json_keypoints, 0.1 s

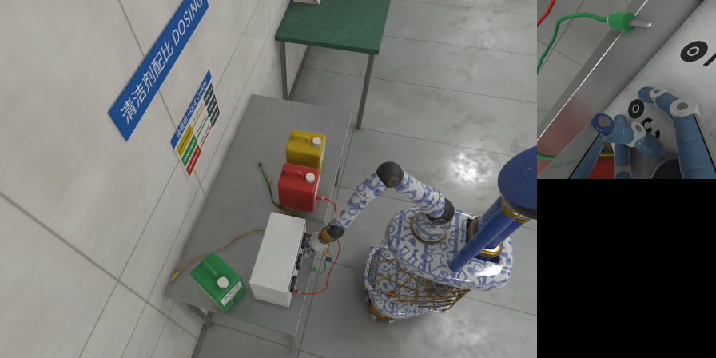R 557 214 861, 42 10 -90, 88 20 43, 36, tips 0 29 102, 24 11 150, -22 4 146. Base. Camera 420 863 2559, 21 -48 -85, -95 -29 -8
{"arm": {"points": [507.1, 201.5, 968.8, 532.8, 208.5, 848.5, 581.9, 219.6, 872.7], "thumb": [0.0, 28.6, 101.5], "index": [24.0, 11.1, 149.7], "middle": [-22.5, 3.6, 146.4]}, "base": [0.0, 0.0, 0.000]}

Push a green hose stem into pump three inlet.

{"arm": {"points": [507.0, 201.4, 968.8, 531.9, 208.2, 848.1, 582.8, 219.8, 873.1], "thumb": [0.0, 27.7, 101.4], "index": [23.4, 12.6, 147.5], "middle": [-23.5, 12.6, 147.4]}, "base": [-0.1, 0.0, 0.000]}
